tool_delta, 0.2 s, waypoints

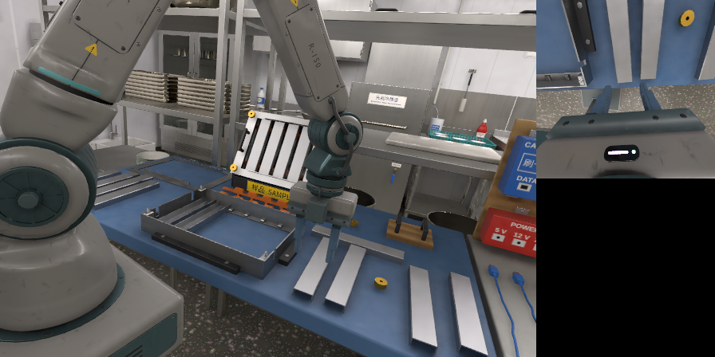R 119 300 490, 1 100 0, 91 -1 -41, 50. Base. Camera 1221, 3 32 95, 99 -11 0

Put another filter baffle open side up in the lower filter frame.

R501499514 B500500500
